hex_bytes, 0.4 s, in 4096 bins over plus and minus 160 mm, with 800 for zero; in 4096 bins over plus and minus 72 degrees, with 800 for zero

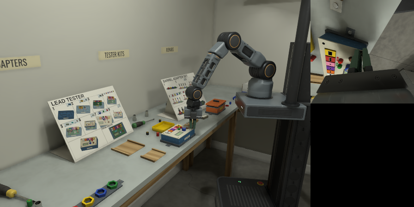R 206 479 1207, 0 100 1, 100 0 -8, 7. Base. Camera 540, 0 28 96, 100 1 0

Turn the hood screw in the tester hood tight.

80280C80080B7FF804C36800800800
